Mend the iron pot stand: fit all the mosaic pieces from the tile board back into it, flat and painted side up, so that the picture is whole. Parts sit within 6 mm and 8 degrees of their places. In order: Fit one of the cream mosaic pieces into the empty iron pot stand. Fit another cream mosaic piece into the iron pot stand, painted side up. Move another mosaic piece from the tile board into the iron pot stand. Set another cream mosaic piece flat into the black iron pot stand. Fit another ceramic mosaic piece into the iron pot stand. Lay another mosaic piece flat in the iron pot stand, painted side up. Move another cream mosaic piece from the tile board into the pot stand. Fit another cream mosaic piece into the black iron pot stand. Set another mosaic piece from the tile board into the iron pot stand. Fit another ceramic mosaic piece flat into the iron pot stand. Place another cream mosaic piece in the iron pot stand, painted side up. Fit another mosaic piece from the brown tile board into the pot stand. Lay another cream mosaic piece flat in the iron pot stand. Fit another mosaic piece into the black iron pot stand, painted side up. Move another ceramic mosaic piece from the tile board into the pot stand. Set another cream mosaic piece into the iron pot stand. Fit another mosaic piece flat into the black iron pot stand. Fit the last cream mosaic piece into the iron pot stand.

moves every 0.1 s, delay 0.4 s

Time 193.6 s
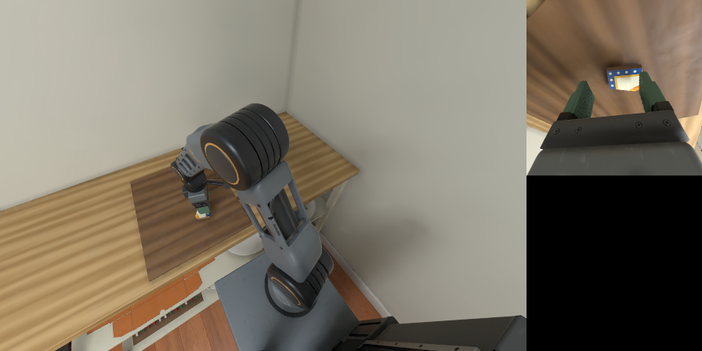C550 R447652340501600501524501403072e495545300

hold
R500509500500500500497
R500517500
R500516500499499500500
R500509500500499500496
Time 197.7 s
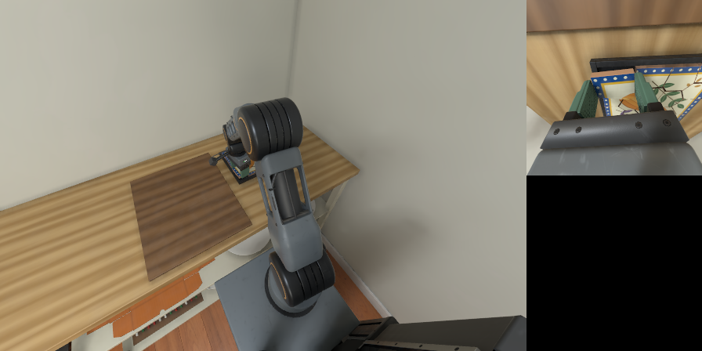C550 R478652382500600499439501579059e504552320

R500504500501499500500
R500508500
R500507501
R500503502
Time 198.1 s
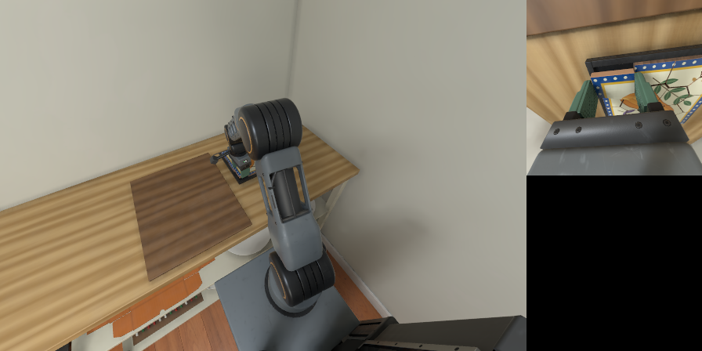C550 R478653383500600499443501582059e504553321

R500502501500500501500
R500504500
hold
R500501499500500500510
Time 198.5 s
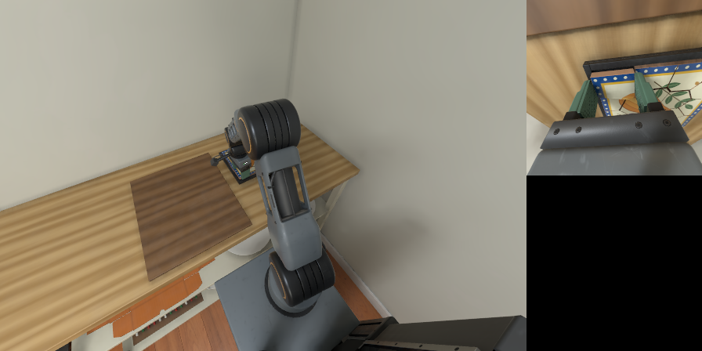C550 R478655384500600500443500582059e504554322

R500500499501500500507
hold
R500500500500500500500
hold
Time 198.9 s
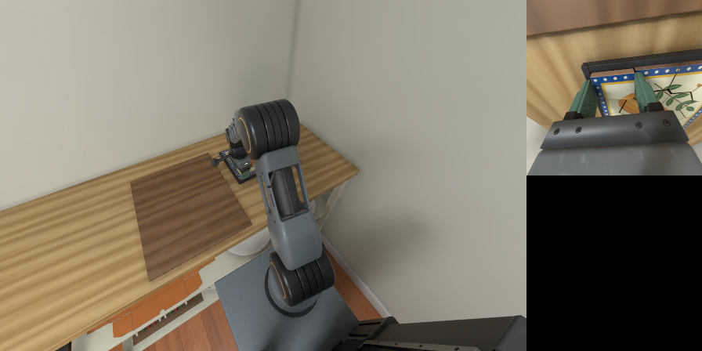C550 R478656384500600500443500582059e504554323

hold
hold
hold
R500494500
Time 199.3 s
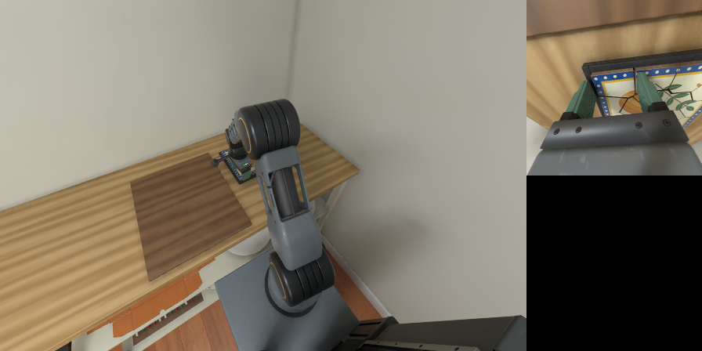C550 R478656384500600500443500582066e504554322

R500488499500500500528
R501484497
R503482493
R505471487
R507460481
R509457478
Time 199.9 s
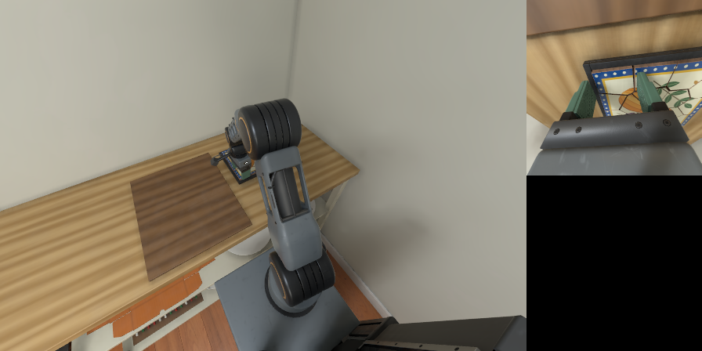C550 R478653383500600500443500582066e504552320

R509460477
R509469478
R507478480
R505487486
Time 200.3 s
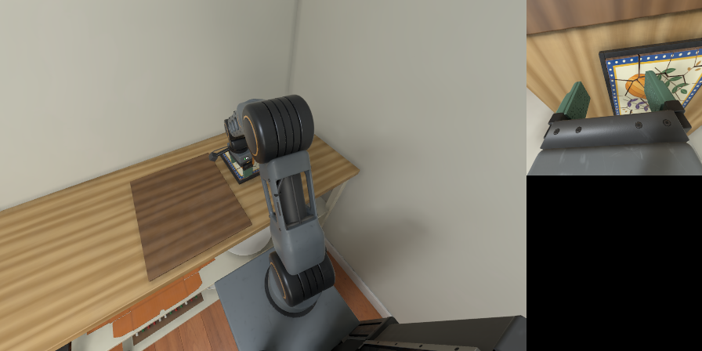C550 R480642378500600500443499582092e508547312

R503494492
hold
R501500499499500500500
hold
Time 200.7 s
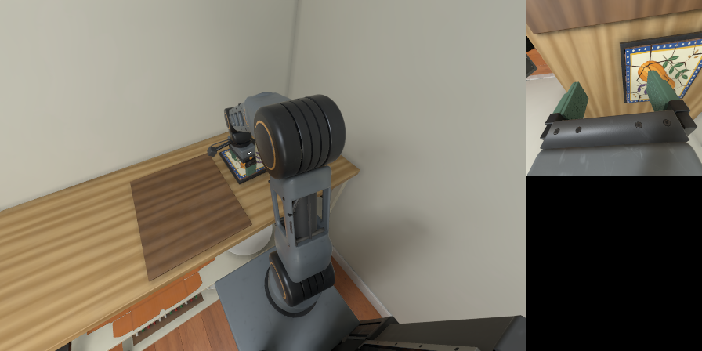C550 R484629369499600501443499582094e513541299

hold
hold
hold
hold
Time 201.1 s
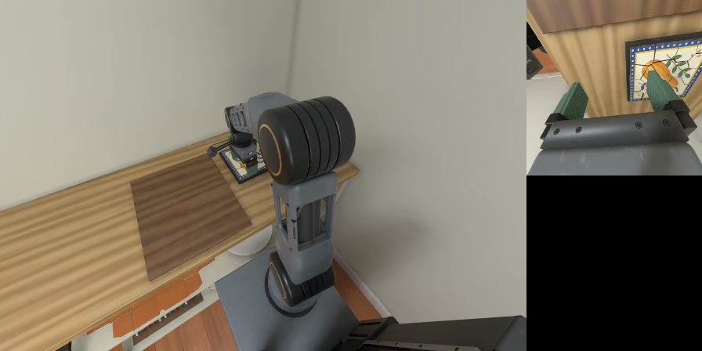C550 R485627367500600500443500582094e514540297

hold
hold
hold
hold
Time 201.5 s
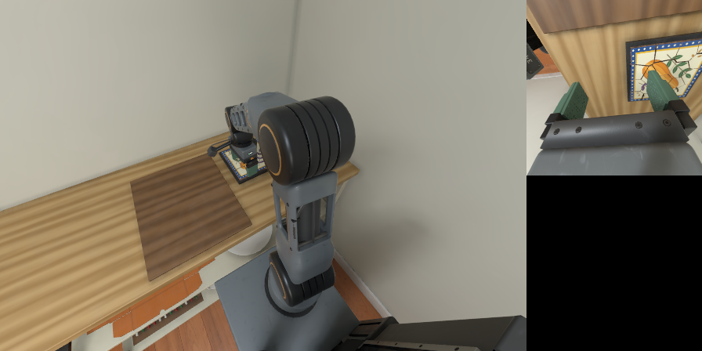C550 R485627367500600499443500582094e514540297

hold
hold
hold
hold
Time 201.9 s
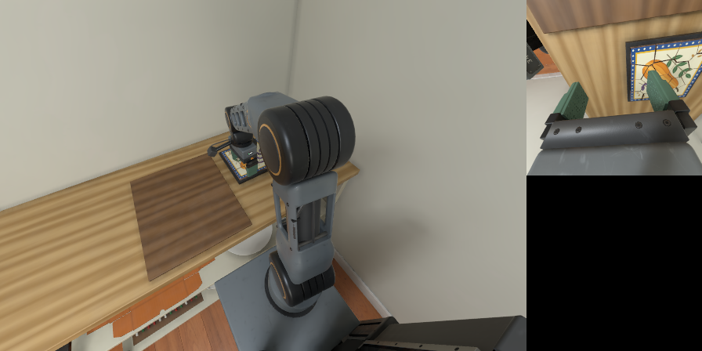C550 R485627367500600499443500582094e514540297

done
